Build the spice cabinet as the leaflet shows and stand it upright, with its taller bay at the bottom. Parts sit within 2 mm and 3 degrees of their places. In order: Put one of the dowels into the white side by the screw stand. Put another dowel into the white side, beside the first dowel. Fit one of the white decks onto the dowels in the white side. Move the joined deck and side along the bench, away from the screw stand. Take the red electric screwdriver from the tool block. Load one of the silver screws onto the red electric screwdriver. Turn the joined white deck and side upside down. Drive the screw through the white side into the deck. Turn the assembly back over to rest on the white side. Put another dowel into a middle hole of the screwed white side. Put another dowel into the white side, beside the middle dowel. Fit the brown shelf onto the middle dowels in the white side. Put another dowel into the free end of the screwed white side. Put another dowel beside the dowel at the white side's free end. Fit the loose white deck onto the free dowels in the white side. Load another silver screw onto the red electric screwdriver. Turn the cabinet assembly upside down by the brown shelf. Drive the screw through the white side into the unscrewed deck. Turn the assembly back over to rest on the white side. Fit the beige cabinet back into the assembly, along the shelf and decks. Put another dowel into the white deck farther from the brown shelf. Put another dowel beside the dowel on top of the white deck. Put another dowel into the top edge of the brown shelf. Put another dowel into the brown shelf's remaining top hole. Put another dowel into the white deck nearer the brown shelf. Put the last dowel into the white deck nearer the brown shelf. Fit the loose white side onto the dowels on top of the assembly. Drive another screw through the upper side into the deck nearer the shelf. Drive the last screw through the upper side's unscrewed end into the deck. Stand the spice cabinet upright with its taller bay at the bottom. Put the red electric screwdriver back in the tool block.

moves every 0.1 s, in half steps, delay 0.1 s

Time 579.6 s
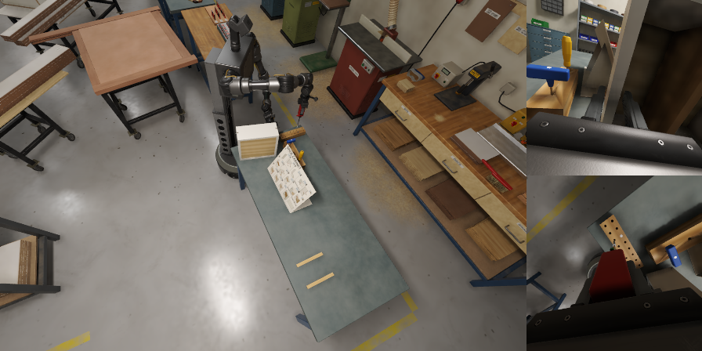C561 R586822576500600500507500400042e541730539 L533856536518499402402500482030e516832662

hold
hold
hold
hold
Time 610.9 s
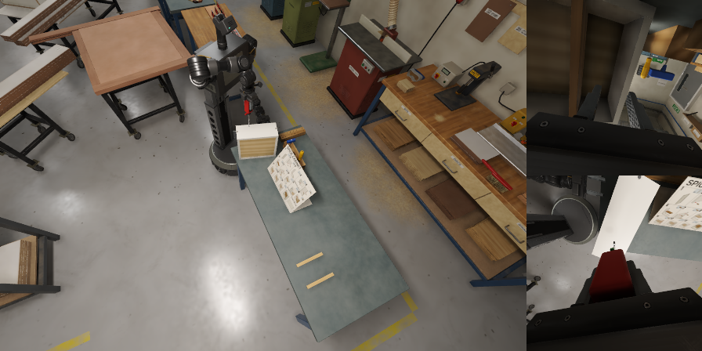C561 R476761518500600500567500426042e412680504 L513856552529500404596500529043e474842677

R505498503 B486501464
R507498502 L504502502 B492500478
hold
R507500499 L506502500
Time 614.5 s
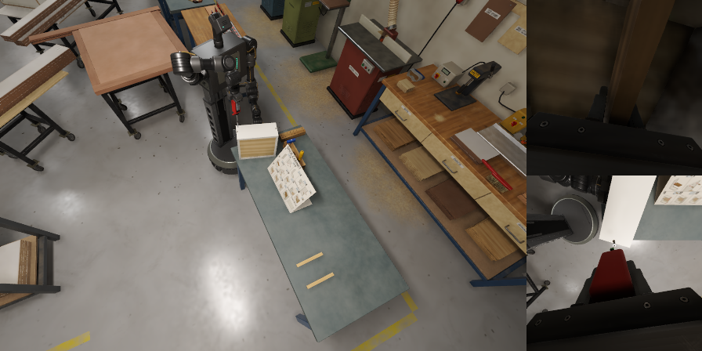C561 R463761518500600500561500421042e400680508 L506856520515501401599500515021e483840649

hold
L500500500
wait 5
L501500499
hold
hold
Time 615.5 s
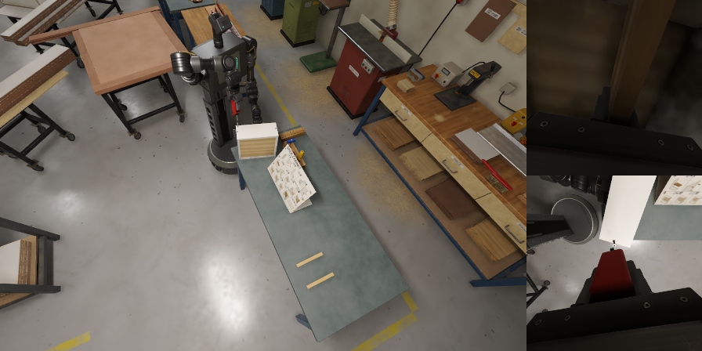C561 R463761518500600500561500421042e400680508 L506856520514501401599500514016e483840649

hold
R494516497
R489534494
R489542494
R494536497
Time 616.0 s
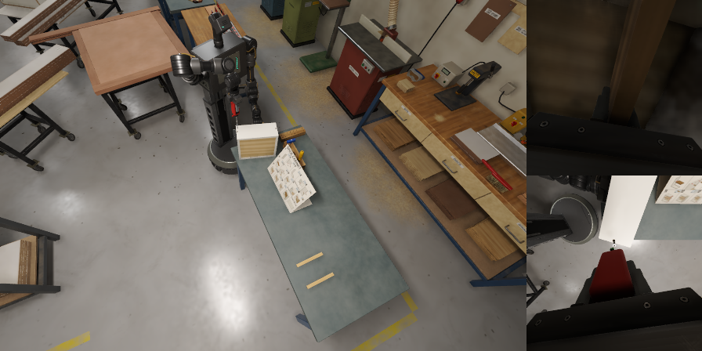C561 R461766517500600500561500421042e400683505 L506856520514501401599500514016e483840649

R499520499
hold
R501498501
hold
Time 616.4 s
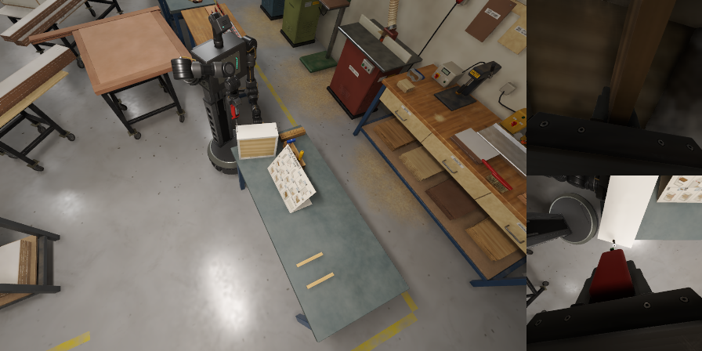C561 R461769517500600500561500421042e401685503 L506856520514501401599500514016e483840649

hold
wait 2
R501498499
hold
hold
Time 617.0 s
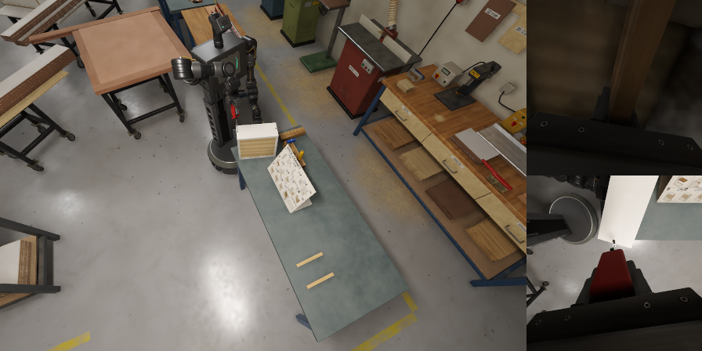C561 R461769517500600500561500421042e401685504 L506856520514501401599500514016e483840649

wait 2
R500500503
R499502504
R500504503
R499506501
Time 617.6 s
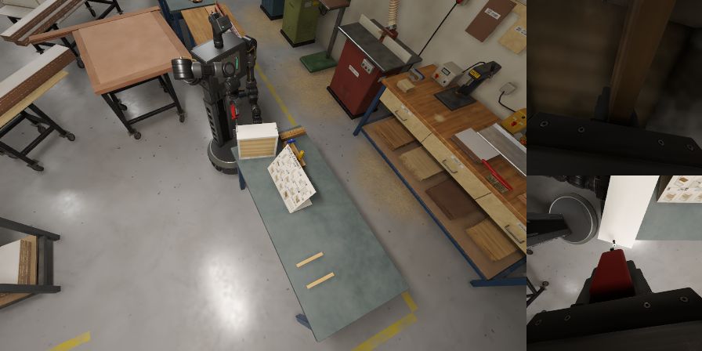C561 R461770517500600500561500421042e401685503 L506856520514501401599500514016e483840649

R500510500
R500512500
R501512501
R501510501
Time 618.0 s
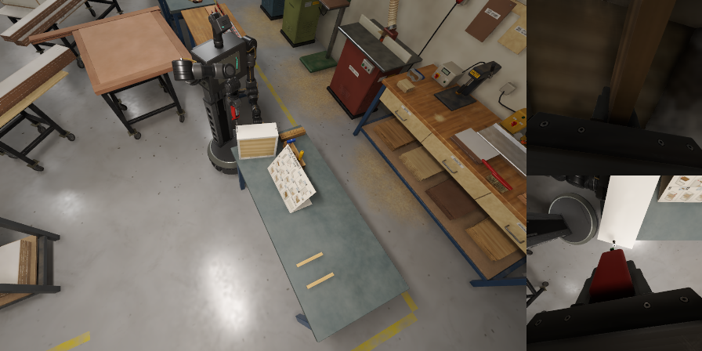C561 R461772517500600500561500421042e402686502 L506856520514501401599500514016e483840649

R500510500
R500510500
R500510500
R500510500
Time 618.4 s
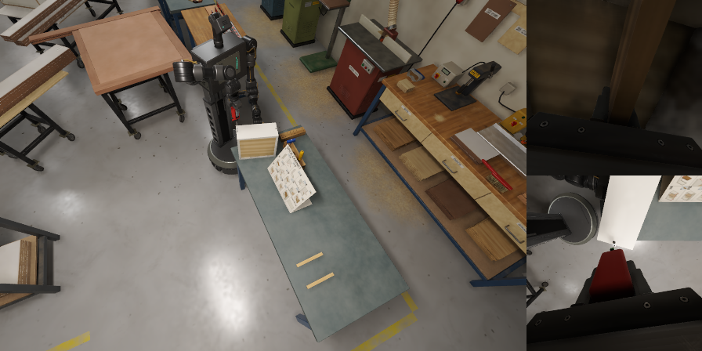C561 R461775517500600500561500421042e402688501 L506856520514501401599500514016e483840649

R500510500
R500510500
R500510500
R500510500
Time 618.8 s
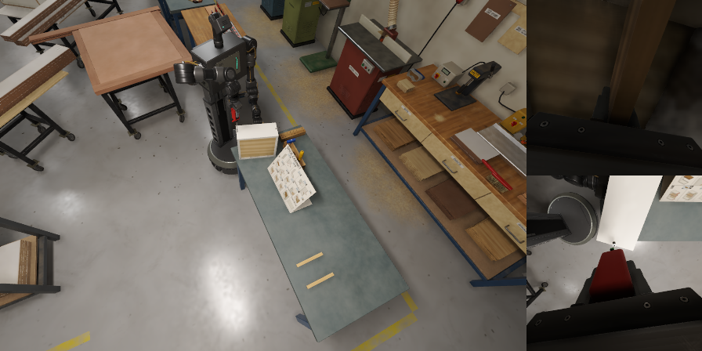C561 R461777517500600500561500421042e403689500 L506856520514501401599500514016e483840649

R500498500 L500500500500500500500
hold
hold
hold
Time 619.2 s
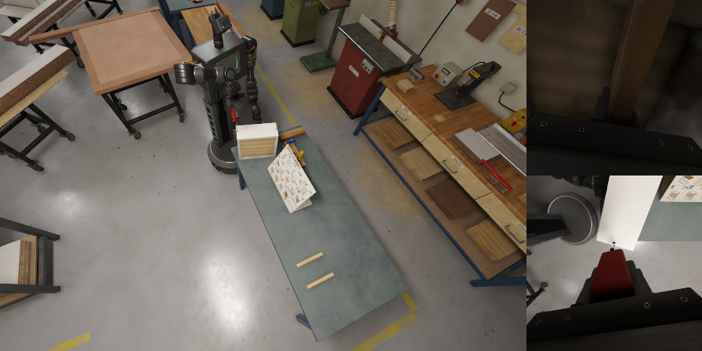C561 R461777517500600500562500421042e403689500 L506856520514501401599500514016e483840649

hold
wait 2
R500504500
R500508500
R500510500
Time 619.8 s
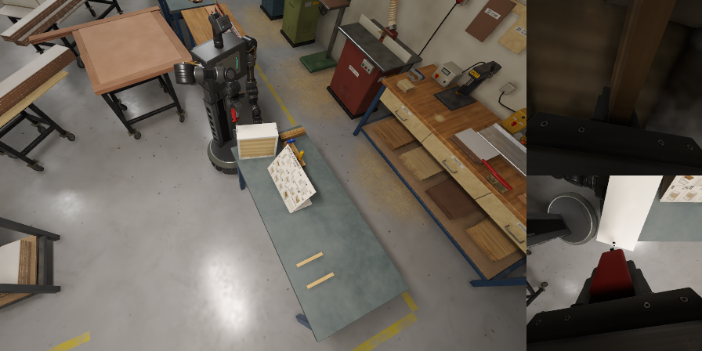C561 R461777517500600500562500421042e403689500 L506856520514501401599500514016e483840648

R500512500
hold
hold
R499512499
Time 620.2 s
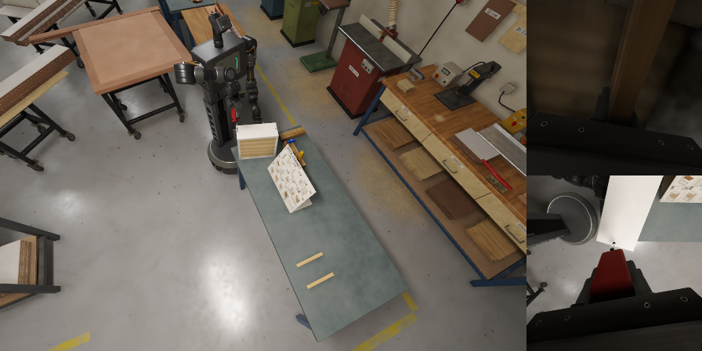C561 R461777517500600500562500421042e403689500 L506856520514501401599500514016e483840648

hold
R500512500
R500512500
R500512500
